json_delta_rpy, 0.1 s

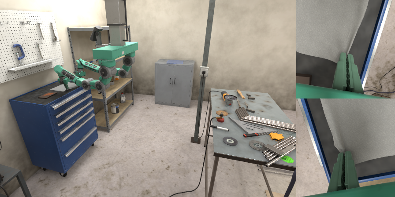R 604 -117 105, 0 24 -97, 100 0 0, 3. L 603 107 107, 0 -24 -97, -100 2 0, 2. Base. Camera -783 1549 774, 28 -87 -40, -95 -30 -1

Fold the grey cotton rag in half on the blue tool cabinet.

{"right": {"position": {"x": 3.3, "y": 0.2, "z": 21.6}, "rotation": {"roll": 0.1, "pitch": -2.3, "yaw": 0.0}, "grip": 0.04}, "left": {"position": {"x": 3.6, "y": -0.1, "z": 23.5}, "rotation": {"roll": -0.2, "pitch": -2.3, "yaw": 0.1}, "grip": 0.04}}
